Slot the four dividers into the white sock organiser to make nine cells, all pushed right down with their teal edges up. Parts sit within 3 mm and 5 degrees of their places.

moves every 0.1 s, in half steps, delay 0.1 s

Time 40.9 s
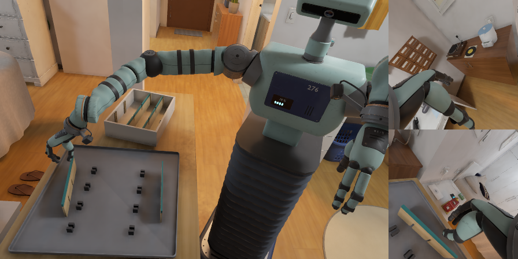C537 R411650395501600500402501478020t513523604i517555605m503556605e471589464 L572578323500600500546500589081t513510603i518411604m503410605e658543342

R503574503
R503568503
R504554501t500502500i500497500m500498500
R504550501t500504500i500495500m500496500
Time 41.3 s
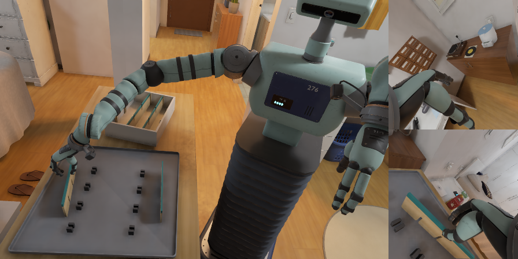C537 R411665395500600500402500478020t513523604i517555605m503556605e473597461 L572578323500600500546500589081t513510603i518411604m503410605e658543342

R504550501
R503544503t500504500i500495500m500496500
R501534501t500503500i500495500m500496500
R501522501t500503500i500495500m500496500
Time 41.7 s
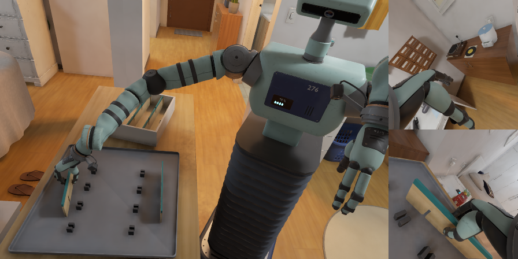C537 R411677395500600500402500478009t513528604i517549605m503551605e476605457 L572578323500600500546500589081t513510603i518411604m503410605e658543342

R504510501t500503500i500494500m500496500
Rt499503500i500494499m500496500
R503496500t499504500m500496500
Rt500499500i500499499m500495500
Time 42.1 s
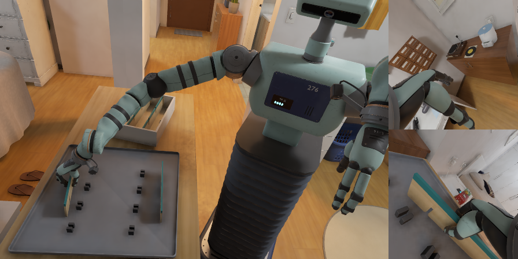C537 R411679395500600500402500478003t513529605i518545606m503547605e476606456 L572578323500600500546500589081t513510603i518411604m503410605e658543342

Rt500501499i500498499m500499500
Rt501507498i500495499
Rt501513496i499493498m501499499
R504494501t502515495i499491496m501497498
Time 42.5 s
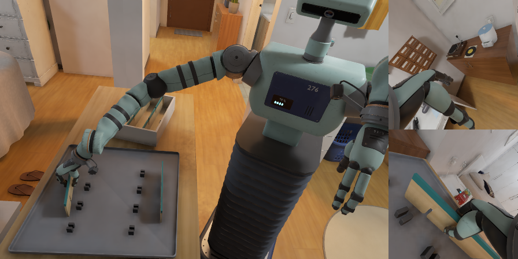C537 R411679395500600500402500478001t513530604i518544606m503545605e476606456 L572578323500600500546500589081t513510603i518411604m503410605e658543342

R504480501i499490496
R503462503m500495498
R501438501
R503418503
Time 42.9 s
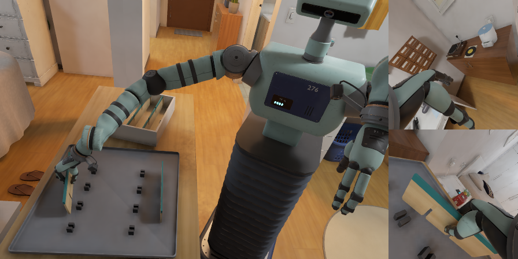C537 R411674395500600500402500478000t513531604i518543606m503545605e475604458 L572578323500600500546500589081t513510603i518411604m503410605e658543342

R506398508500498500500e484442534
R511390521500494500500e484432548
R522408554500486500500
R535436587500478497500
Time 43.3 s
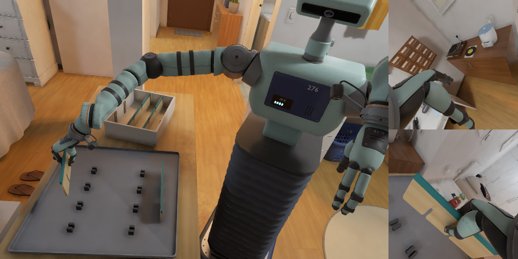C537 R413652401499600500404499473000t513531604i518543606m503545605e472588472 L572578323500600500546500589081t513510603i518411604m503410605e658543342

R542460607500472497500
R544478614501470499500
R545490615503470497500
R545494612501470496500
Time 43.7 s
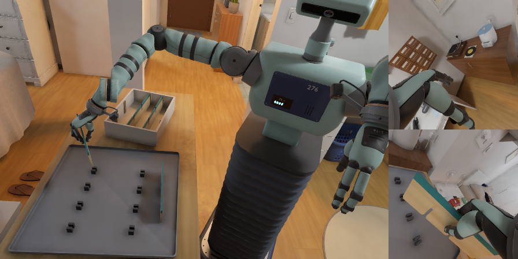C537 R421647422499600500410499455000t513531604i518543606m503545605e475574489 L572577324500600500546500589081t513510603i518411604m503410605e658543342

R545496612501470496500
R545496609503472497500
R535496587501478499500
R526498561501486499500
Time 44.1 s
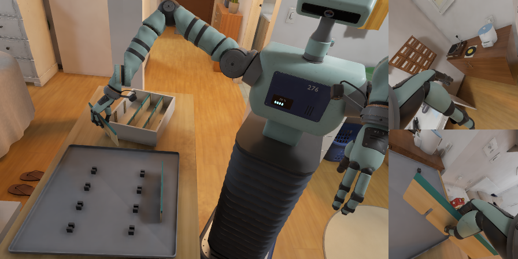C537 R431646447501600501423501436000t513531604i518543606m503545605e485550497 L572578323500600500546500589081t513510603i518411604m503410605e658543342

R521498548501488499500e512466481
R522498544501488499500e508464467
R525500544500488497500
R532498566501482499500
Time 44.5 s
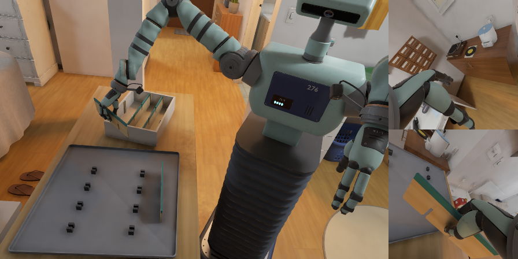C537 R434647456501600502428502431000t513531604i518543606m503545605e487544494 L572578323500600500546500589081t513510603i518411604m503410605e658543342

R541498595501476499500
R545496612501472499500
R547498616501470499500
R547498616501470499500
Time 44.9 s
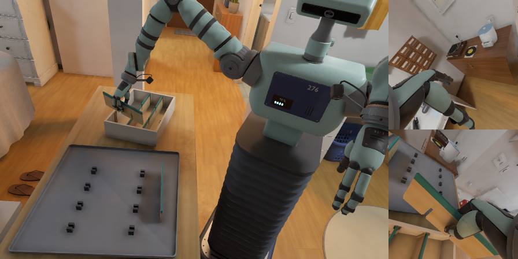C537 R442646476501600502442503419000t513531604i518543606m503545605e489539492 L572578323500600500546500589081t513510603i518411604m503410605e658543342

R545498615501470499500
R545502615504470498500
R546508613504472498500
R541514601501474499500
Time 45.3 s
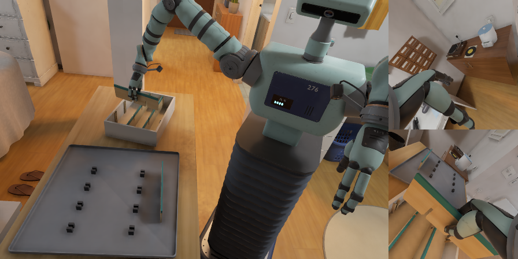C537 R452647501501600504462504408000t513531604i518543606m503545605e489542495 L572578323500600500546500589081t513510603i518411604m503410605e658543342

R533522583501478499500
R525528557501486499500
R515530532503492500500
R506522514
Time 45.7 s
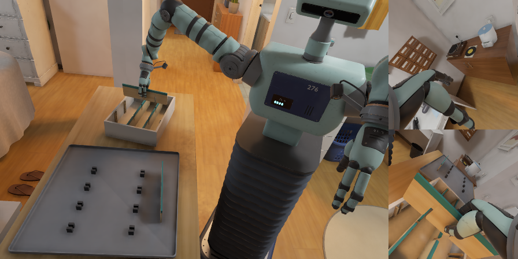C537 R458653516502600504475504403000t513531604i518543606m503545605e486551500 L572577323500600500546500589081t513510603i518411604m503410605e658543342

R504510504
hold
R503498500
hold
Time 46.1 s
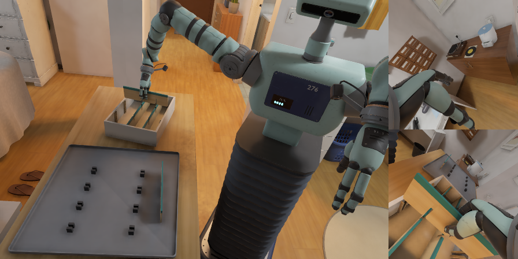C537 R458655517501600505476505403000t513531604i518543606m503545605e485554501 L572578323500600500546500589081t513510603i518411604m503410605e658543342

hold
R501500501490500502500
R502504504480500504500t502512496i499489496m501495497
R500506506478500507500
R500506506479500506500
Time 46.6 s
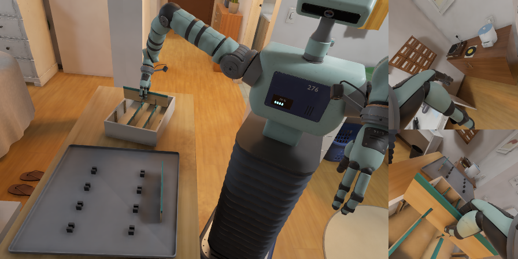C537 R458656517500600498476498403000t513531604i518543606m503545605e484557503 L572578323500600500546500589081t513510603i518411604m503410605e658543342

R502512504486500504500
R504516501
R506514500
R506510500
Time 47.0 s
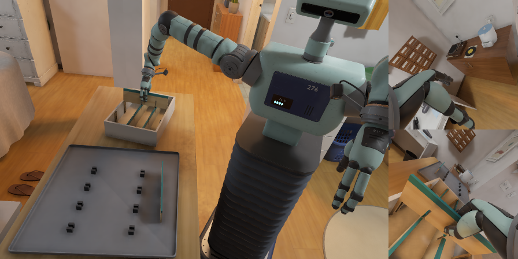C537 R458660518497599487476487404000t513530605i519542605m504544605e484564506 L572578323500600500546500589081t513510603i518411604m503410605e658543342

R503514500501500499500
R501516501500500497500t504514495i498492496
R501510501500500497500
hold
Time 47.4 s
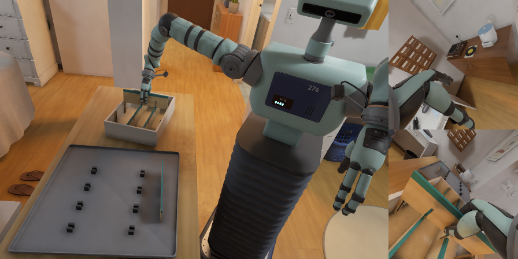C537 R458662518498599488476488404000t512530605i518541605m504544604e484566506 L572578323500600500546500589081t513510603i518411604m503410605e658543342

hold
Ri500493497m500498499
R501502501
R501496501
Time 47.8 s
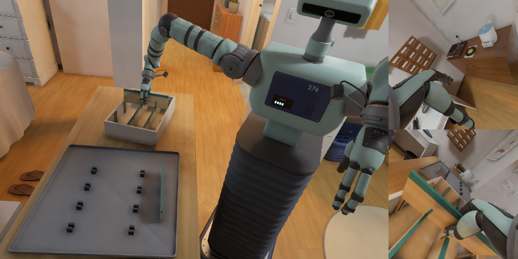C537 R458662518499599488476488404000t512529605i518541605m504543604e484566506 L572578323500600500546500589081t513510603i518411604m503410605e658543342

R501490501
R501486499507504498500
R501484496515510498500
R502486494515510498500
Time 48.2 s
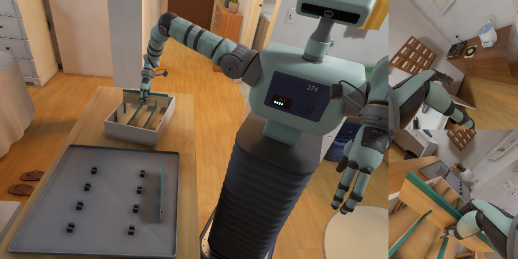C537 R458661518499599490475490404001t513529605i519540605m504544604e484564505 L572578323500600500546500589081t513510603i518411604m503410605e658543342

R504490496513508498500
R504494498508504499500
hold
R501496501
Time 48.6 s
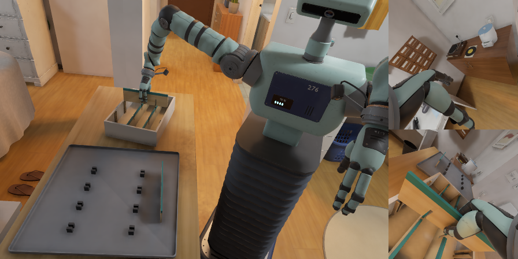C537 R458659517500600500469500405001t513529605i519540605m504544604e484558503 L572578323500600500546500589081t513510603i518411604m503410605e658543342

Rt505516495i498494497
hold
hold
hold
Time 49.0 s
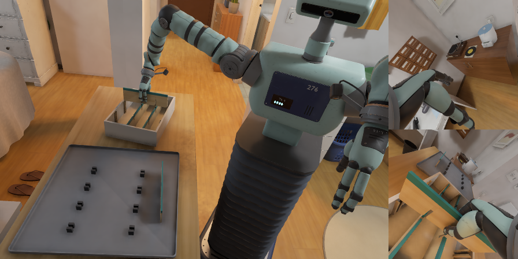C537 R458659517500600500469500405001t513529605i518541605m504544604e484558503 L572578323500600500546500589081t513510603i518411604m503410605e658543342

hold
R501498501501502499500
R503500500503506497500
R501506499503504497500
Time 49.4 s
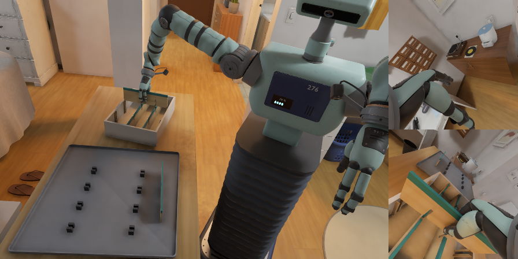C537 R458660517501600501468501405001t513529605i518541605m504544604e484558503 L572578323500600500546500589081t513510603i518411604m503410605e658543342

R501514499
R501514501
R500510503
R501508501500502503500
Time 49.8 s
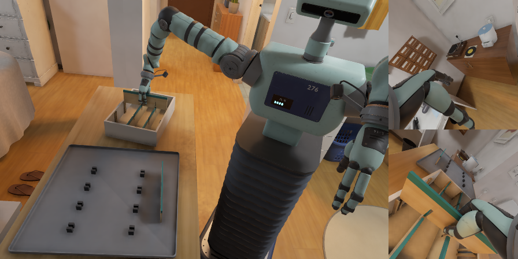C537 R458663517502600502467502406001t513529605i518541605m504544604e484560504 L572578323500600500546500589081t513510603i518411604m503410605e658543342

R504508501
R504502501500500503500
hold
R503496500
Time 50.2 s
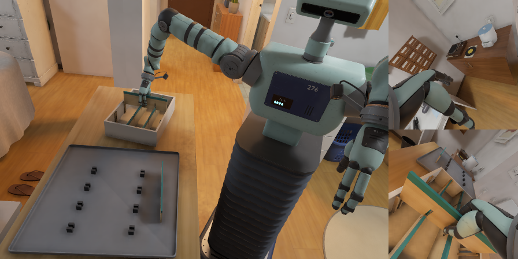C537 R458665517501600502466502406001t513529605i518541605m504544604e484561504 L572578323500600500546500589081t513510603i518411604m503410605e658543342

hold
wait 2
R504500501501500501500
R504506501
R503512500501498501500
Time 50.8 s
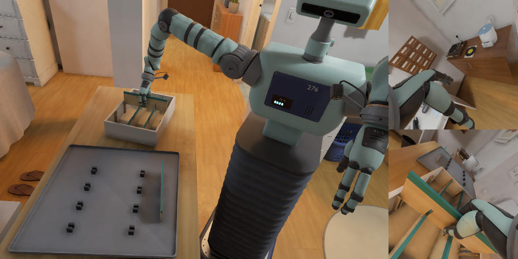C537 R458665517500600502466502406001t513529605i518541605m504544604e484561504 L572578323500600500546500589081t513510603i518411604m503410605e658543342

R503518500
R503522500
R501522501t506517494i499494497m499498499
R503524500
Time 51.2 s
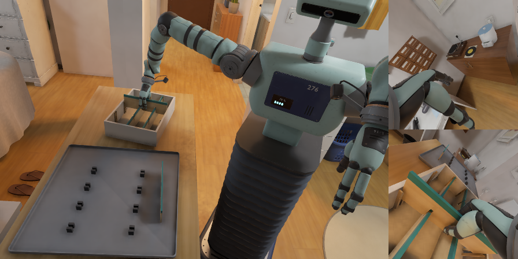C537 R458670517500600503467503406001t513529605i518541605m504544604e483565505 L572578323500600500546500589081t513510603i518411604m503410605e658543342

R503522500
R501522501
R501522501500502500500
R500518500m500499500
